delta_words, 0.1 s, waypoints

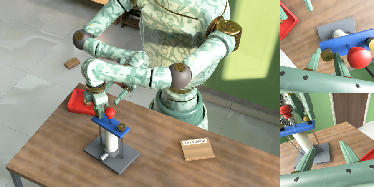R -114 1236 1226, -59 31 -75, -79 0 62, 64. L -147 1184 1099, 1 100 0, 41 0 -91, 35. Base. Camera 1394, 1 70 71, 100 -1 0

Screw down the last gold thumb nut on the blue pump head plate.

R down 1 near 1 tipaway 0 L down 1 near 1 close 9 B500500500
